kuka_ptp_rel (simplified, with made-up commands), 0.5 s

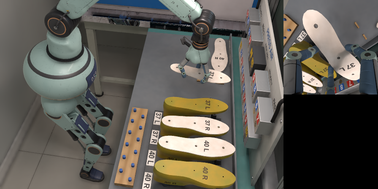R joints 8 32 86 1 55 -25, 541 -79 203, 0 0 -100, 96 27 -1, 76, tips 0 -43 146, 44 25 147, -39 23 147. Torso joints 287. Base. Camera 484 -1076 1137, -11 67 -74, 99 17 0

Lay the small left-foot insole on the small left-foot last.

PTP_REL {A1 4.71, A2 1.90, A3 -2.58, A4 0.59, A5 0.68, A6 -16.10}
GRIP(61.3)
